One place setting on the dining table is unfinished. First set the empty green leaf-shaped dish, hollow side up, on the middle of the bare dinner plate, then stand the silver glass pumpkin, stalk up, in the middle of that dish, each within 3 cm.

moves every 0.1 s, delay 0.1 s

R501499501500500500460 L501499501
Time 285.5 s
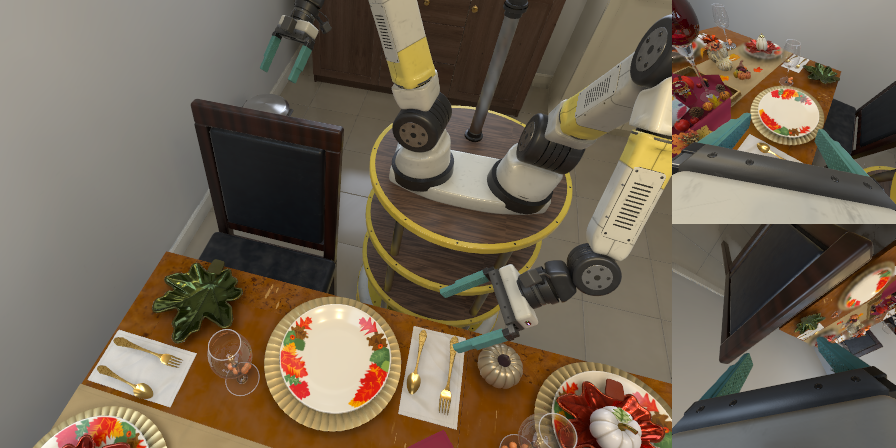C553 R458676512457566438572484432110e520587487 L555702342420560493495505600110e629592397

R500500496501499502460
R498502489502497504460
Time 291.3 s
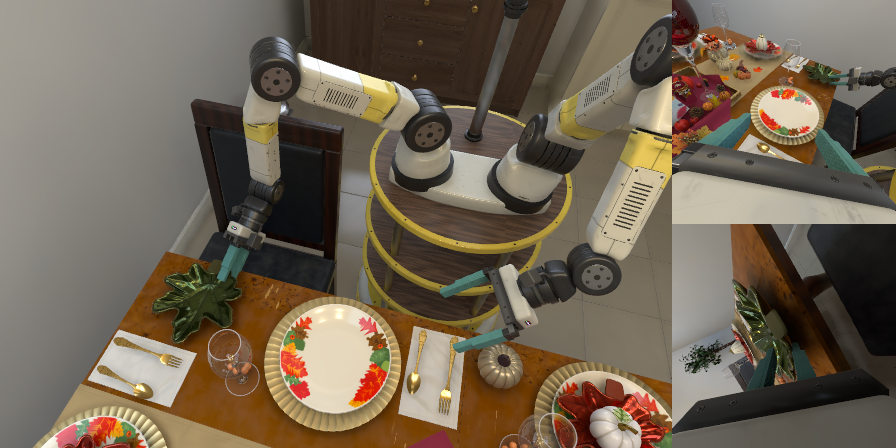C553 R424754395460552424541584536007e467633453 L555701342420560493495505600110e629591398

hold
hold
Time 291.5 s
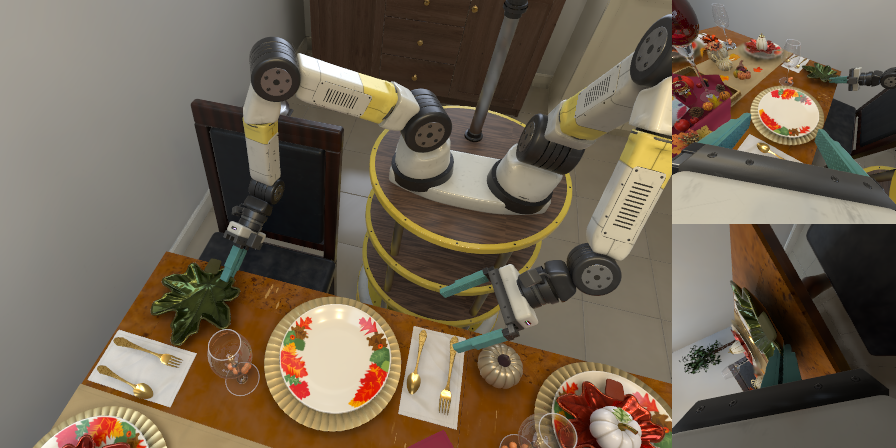C553 R424755395460552425542583536003e467633453 L555702342420560493495505600110e629591398

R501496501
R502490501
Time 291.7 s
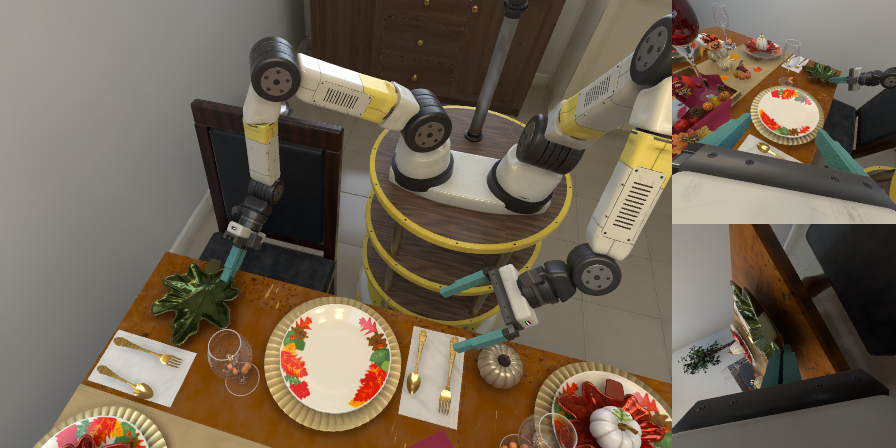C553 R424755395461553425542583536003e467632453 L555702342420560493495505600110e629591398

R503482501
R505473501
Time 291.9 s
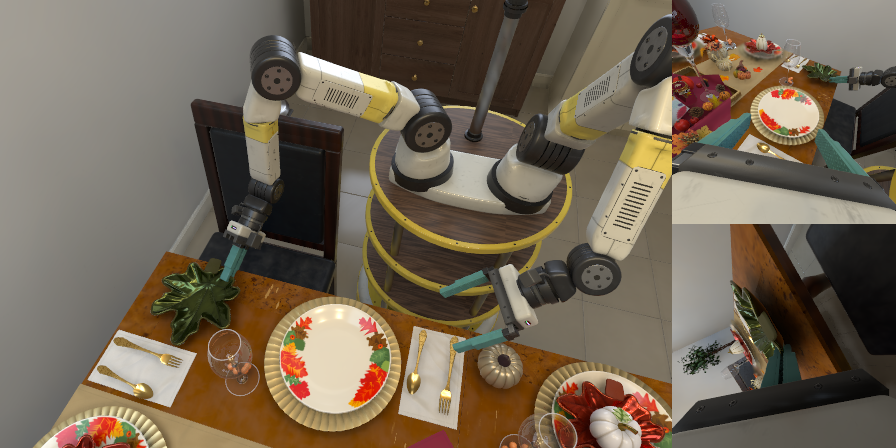C553 R425752395461553425542583536003e468629454 L555702342420560493495505600110e629591398

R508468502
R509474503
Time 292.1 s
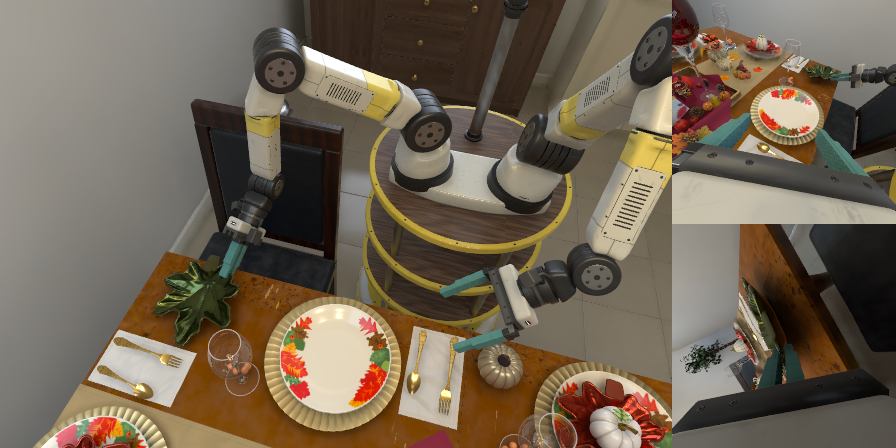C553 R426746395460552425542584536010e472623454 L555701342420560493495505600110e629591398

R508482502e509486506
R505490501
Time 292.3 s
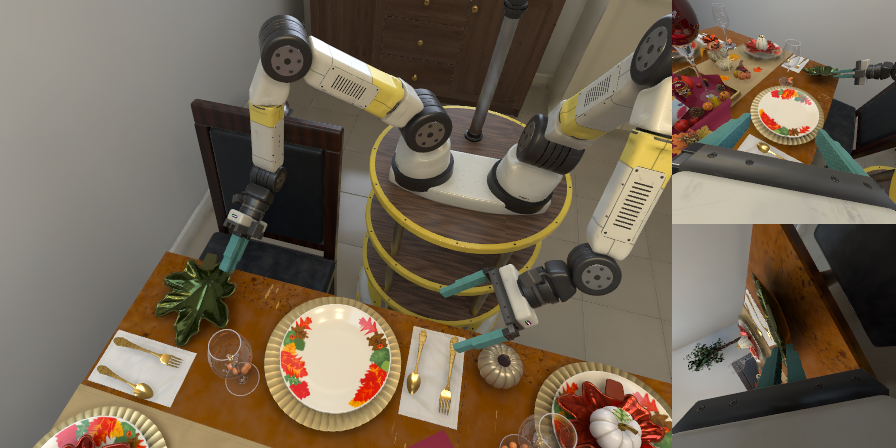C553 R428741396460552425542584536012e474620456 L555701342420560493495505600110e629591398

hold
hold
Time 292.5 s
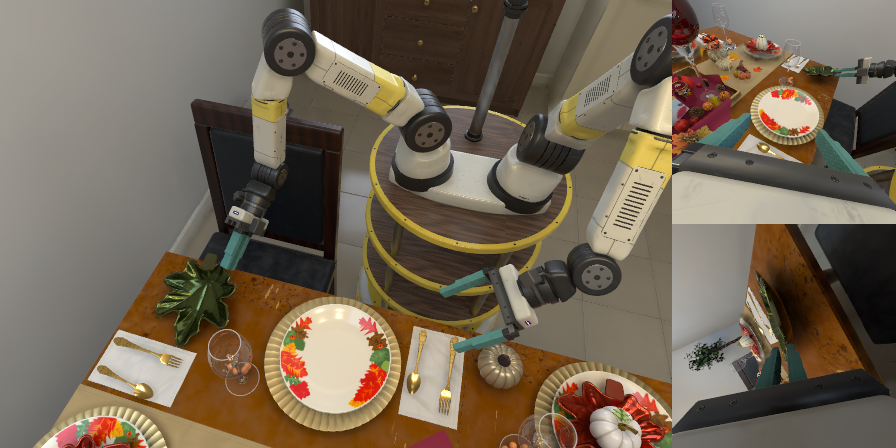C553 R428740396460552424542584536007e475619456 L555701342420560493495505600110e629591398

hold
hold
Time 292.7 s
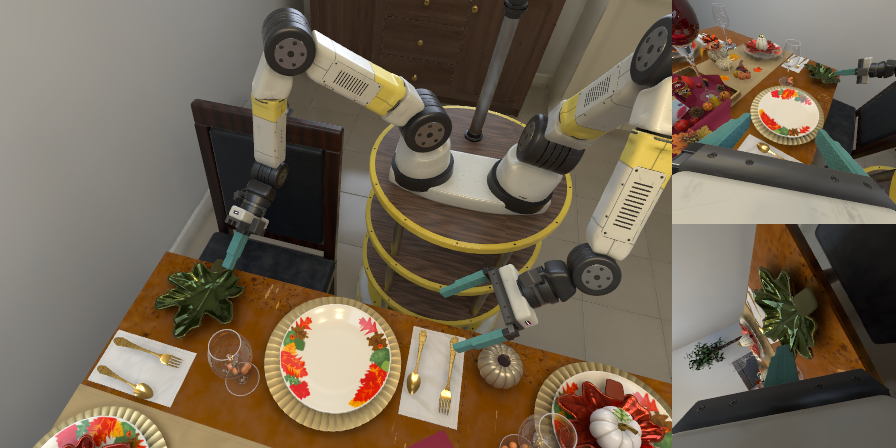C553 R428740396460552424542584536000e475619456 L555702342420560493495505600110e629591398

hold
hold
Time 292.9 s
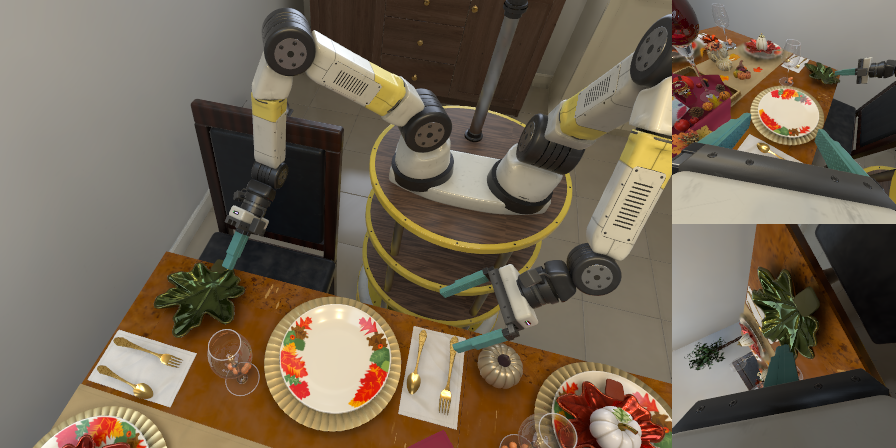C553 R428740396460552424541584536000e475619456 L555702342420560493495505600110e629591398

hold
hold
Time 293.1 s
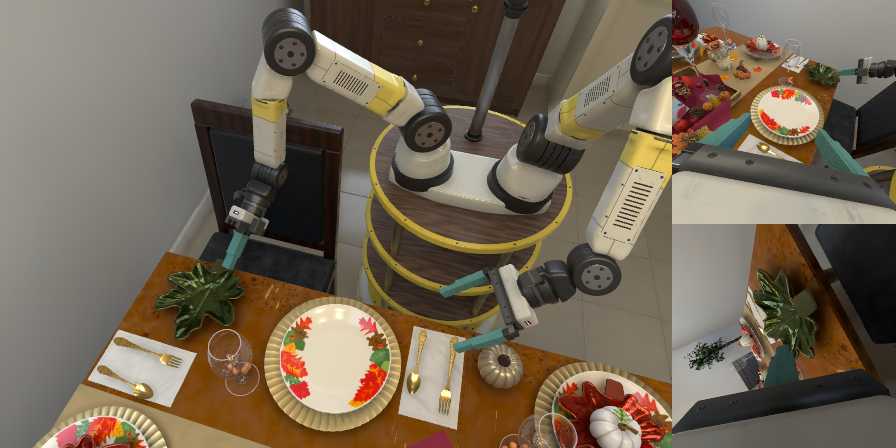C553 R428740396460552424541584536000e475619456 L555702342420560493495505600110e629591398

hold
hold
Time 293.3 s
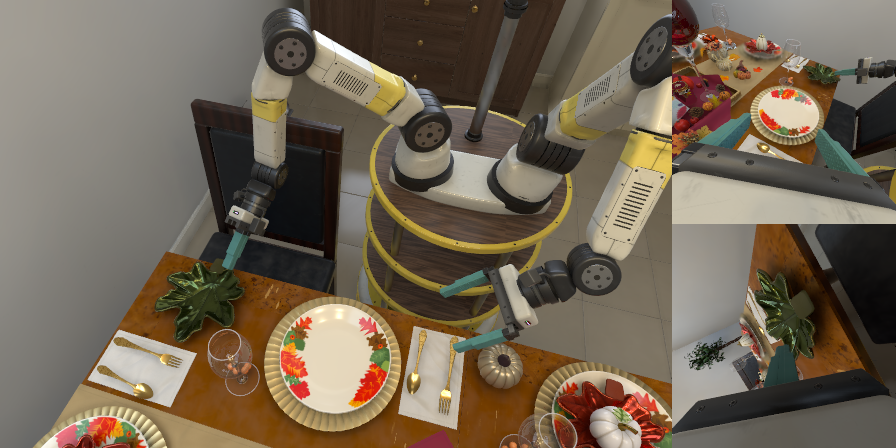C553 R428740396460552424541584536000e475619456 L555702342420560493495505600110e629591398

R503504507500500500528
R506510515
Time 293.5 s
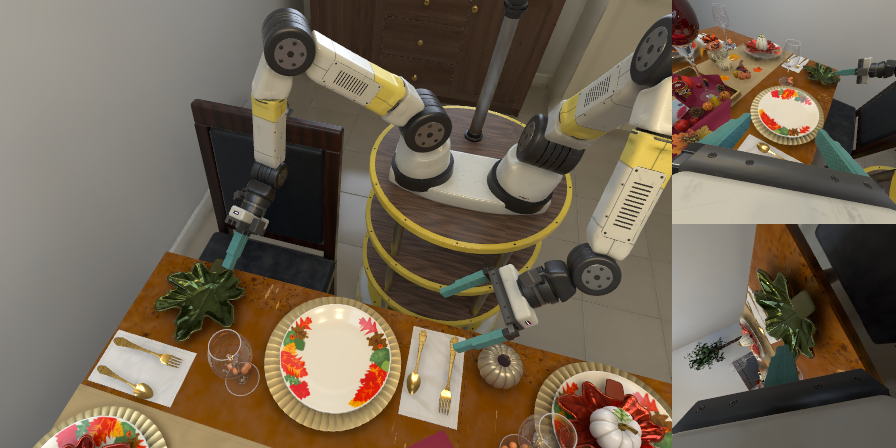C553 R428740396460552424541584536000e474620457 L555702342420560493495505600110e629591398

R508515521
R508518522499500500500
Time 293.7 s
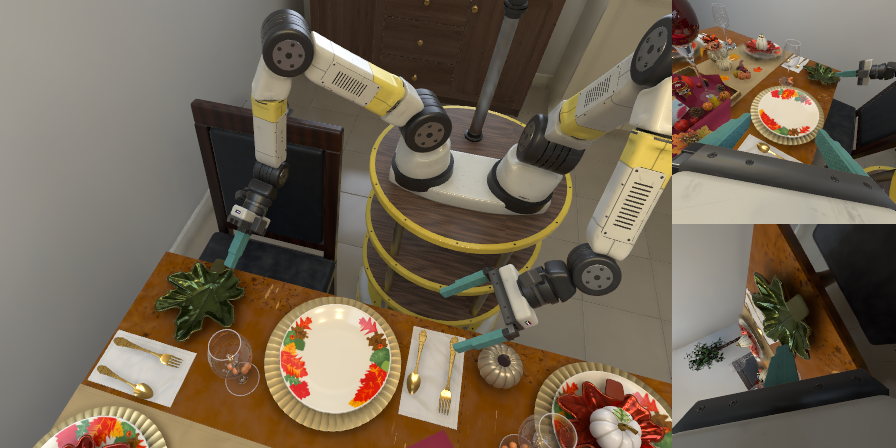C553 R430743400460552424541584536000e472622458 L555701342420560493495505600110e629591398

R503519512
R498518498
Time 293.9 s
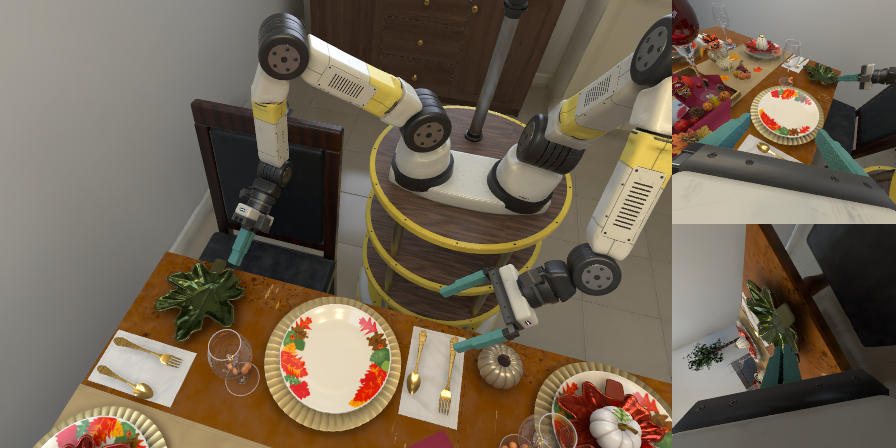C553 R431747404460552424542584535025e469626459 L555701342420560493495505600110e629591398

R495513490
R495507488
